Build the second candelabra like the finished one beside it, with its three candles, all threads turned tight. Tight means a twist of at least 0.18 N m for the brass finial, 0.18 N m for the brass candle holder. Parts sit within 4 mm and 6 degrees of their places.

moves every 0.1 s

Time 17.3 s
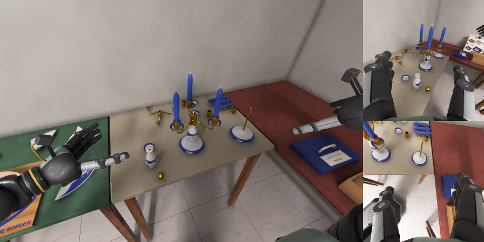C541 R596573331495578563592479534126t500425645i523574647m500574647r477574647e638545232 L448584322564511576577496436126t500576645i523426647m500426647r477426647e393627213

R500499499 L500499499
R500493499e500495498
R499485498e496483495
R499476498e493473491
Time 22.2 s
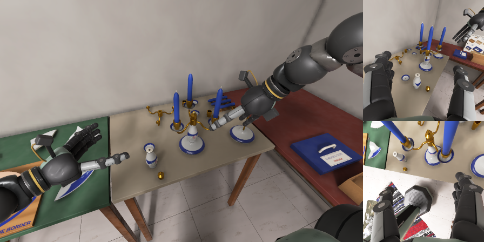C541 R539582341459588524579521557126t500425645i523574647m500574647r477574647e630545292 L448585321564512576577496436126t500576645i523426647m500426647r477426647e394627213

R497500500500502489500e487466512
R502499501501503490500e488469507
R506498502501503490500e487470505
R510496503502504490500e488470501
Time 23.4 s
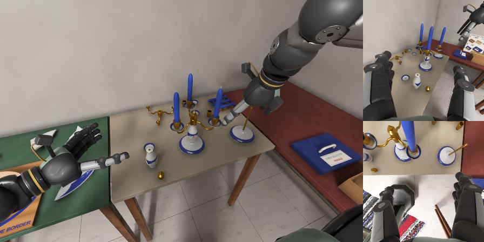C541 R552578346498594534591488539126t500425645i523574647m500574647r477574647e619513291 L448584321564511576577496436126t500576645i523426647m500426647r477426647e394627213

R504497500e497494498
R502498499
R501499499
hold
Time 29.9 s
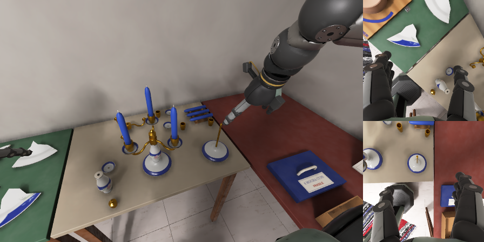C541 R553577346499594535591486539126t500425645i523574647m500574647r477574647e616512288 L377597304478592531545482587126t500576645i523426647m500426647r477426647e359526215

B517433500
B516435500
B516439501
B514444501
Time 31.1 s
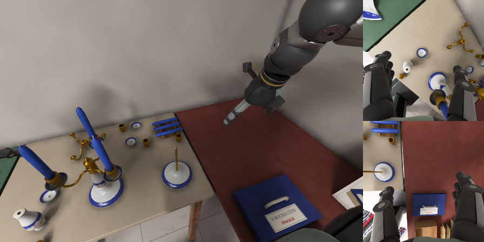C541 R553577346499594535591486539126t500425645i523574647m500574647r477574647e619512290 L377597303477592531545482587126t500576645i523426647m500426647r477426647e361526216

hold
hold
hold
hold
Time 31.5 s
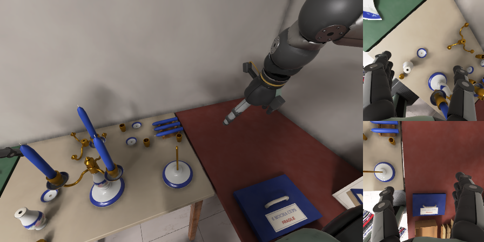C541 R553577346499594535591486539126t500425645i523574647m500574647r477574647e619512290 L377597304477592531545482587126t500576645i523426647m500426647r477426647e362525217

hold
hold
hold
hold
Li500498499r500498499
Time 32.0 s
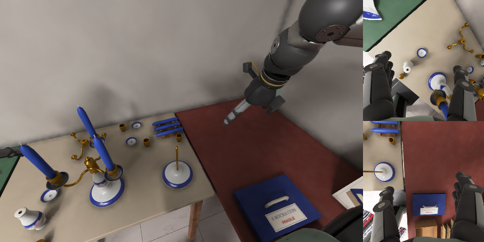C541 R553577346499594535591486539126t500425645i523574647m500574647r477574647e619512290 L377597304477592531545482587126t500576645i523426647m500426647r477426647e362526217

Li500491496r500491496
Li500483491r500483491
Li500481489r500481489
Li500480487r500480487
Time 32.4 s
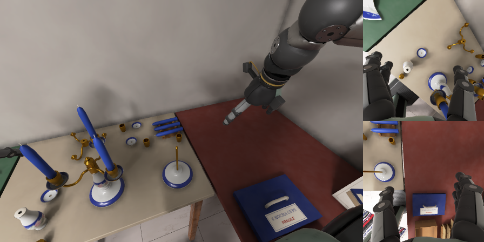C541 R553577346499594535591486539126t500425645i523574647m500574647r477574647e619512290 L377597304477592531545482587126t500576645i523409638m500426647r477409638e362526217

Li500486490r500486490
hold
hold
Li500498498r500498498
L501497499500501500500t500496500m500504500
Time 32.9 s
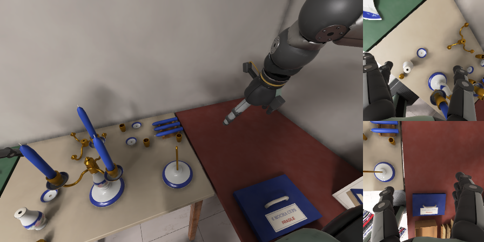C541 R553577346499594535591486539126t500425645i523574647m500574647r477574647e619512290 L377597304478592531546482587126t500576645i523400631m500426647r477400631e362526217

L501494499500502501500t500493500m500507500
L500492497500505501500t500490500m500510500e503492496
L501493495499508502500t500490500m500510500e503492493
L502495493499511502500t500491500m500510500e501499493
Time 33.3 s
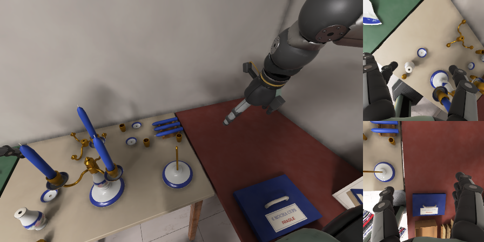C541 R553577346499594535591486539126t500425645i523574647m500574647r477574647e619512290 L378594303478592532554484583109t500565645i523400631m500438647r477400631e363523215

L502499490498514503500t500492500m500511500e498505490
L502501489498515503500t500494500m500511500
L503504487498516504500t500494500m500511500
L504505486499517504500t500494499m500511500
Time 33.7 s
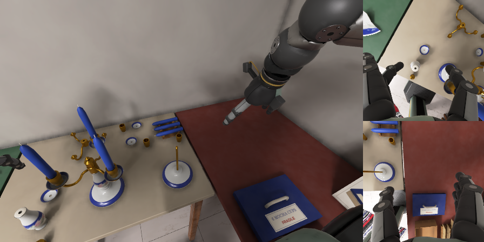C541 R553577346499594535591486539126t500425645i523574647m500574647r477574647e619512290 L379595298481592534572489568089t500557646i523400631m500451647r477400631e361527209

L504505485499517504500t500493499m500511500
L504507485498516504500t500492499m500511500
L504509486499515504500t500491500m500512500
L503514488499514503500t500491500m500510500
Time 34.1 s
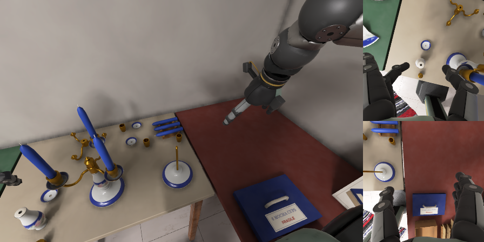C541 R553577346499594535591486539126t500425645i523574647m500574647r477574647e619512290 L380599292484591537587495549068t500549645i523400631m500464647r477400631e360534202

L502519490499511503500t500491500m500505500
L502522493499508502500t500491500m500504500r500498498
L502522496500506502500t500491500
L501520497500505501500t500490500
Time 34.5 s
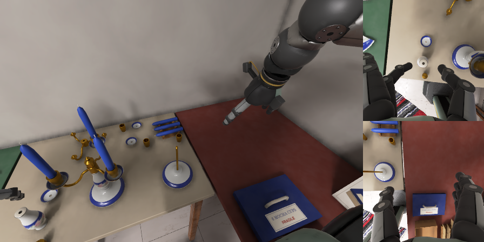C541 R553577346499594535591486539126t500425645i523574647m500574647r477574647e619512290 L381609290486591538592499538053t500540645i523400631m500469647r477400632e359541199

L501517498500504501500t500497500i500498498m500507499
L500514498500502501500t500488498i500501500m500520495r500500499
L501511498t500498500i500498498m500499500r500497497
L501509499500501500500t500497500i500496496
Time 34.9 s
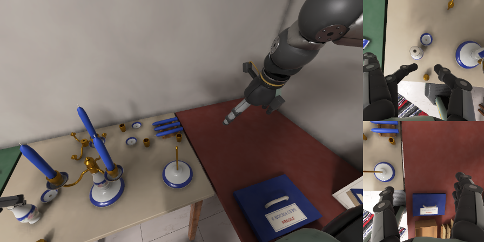C541 R553577346499594535591486539126t500425645i523574647m500574647r477574647e619512290 L381615290486591538593500536037t500532645i523402633m500477645r477402633e358544198

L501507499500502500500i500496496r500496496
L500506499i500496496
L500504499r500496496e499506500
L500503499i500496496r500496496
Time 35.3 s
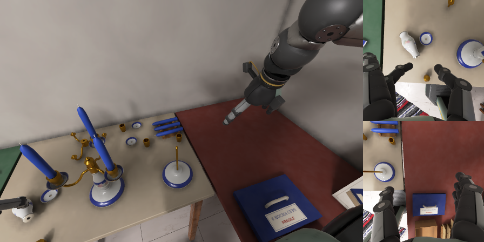C541 R553577346499594535591486539126t500425645i523574647m500574647r477574647e619512291 L381618290487591538594500534046t500533645i523402633m500469647r477402633e358546198

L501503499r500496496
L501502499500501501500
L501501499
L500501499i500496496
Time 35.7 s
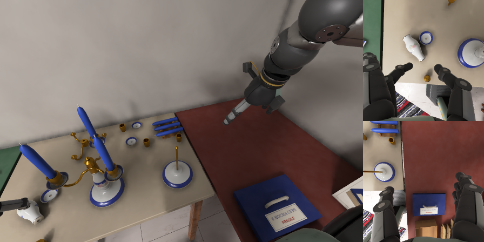C541 R553577346499594535591486539126t500425645i523574647m500574647r477574647e619512290 L381619290486591538594500533046t500532645i523402633m500469647r477402633e358546198

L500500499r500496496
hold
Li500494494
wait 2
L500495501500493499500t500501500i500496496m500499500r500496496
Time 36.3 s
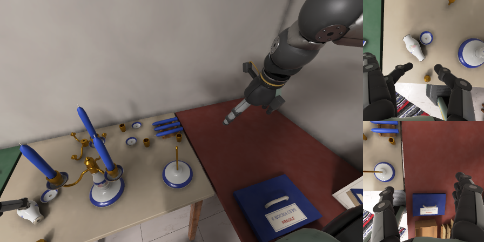C541 R553577346499594535591486539126t500425645i523574647m500574647r477574647e619512291 L381619290486591538594500534046t500533645i523401632m500469647r477403634e358547198

L499492502499485499500
L497496506499477499500
L494504509499470500500m500499500
L493514510500468501500
